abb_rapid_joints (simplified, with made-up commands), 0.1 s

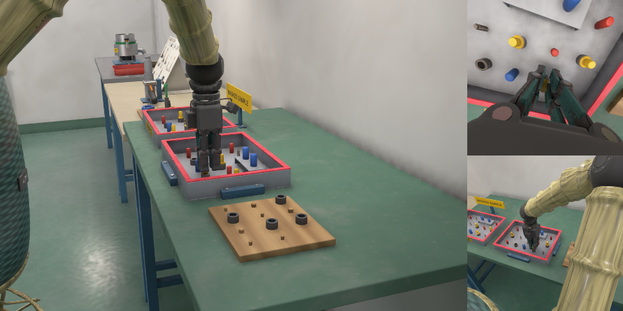R joints 136 0 50 109 -45 -49 65, 580 166 45, 0 0 -100, 15 -99 0, 12. Torso joints 483. Camera 480 -945 428, 14 94 -31, 99 -15 -2
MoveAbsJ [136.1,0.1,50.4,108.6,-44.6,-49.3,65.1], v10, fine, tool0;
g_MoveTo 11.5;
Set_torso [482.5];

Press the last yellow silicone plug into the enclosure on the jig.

MoveAbsJ [136.0,0.0,50.3,108.6,-44.7,-49.2,65.1], v10, fine, tool0;
g_MoveTo 7.8;
